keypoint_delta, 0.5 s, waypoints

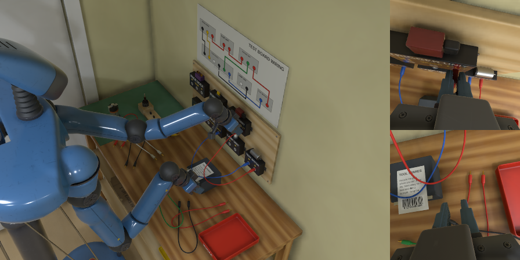R 17 1313 1068, 48 82 32, 54 0 -84, 22. L 183 1156 1247, 50 81 31, 53 0 -85, 10. Base. Camera 1437, 0 68 73, 100 0 0

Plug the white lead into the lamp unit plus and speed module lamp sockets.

R499499500 L496498498506500490493500510 B500500500
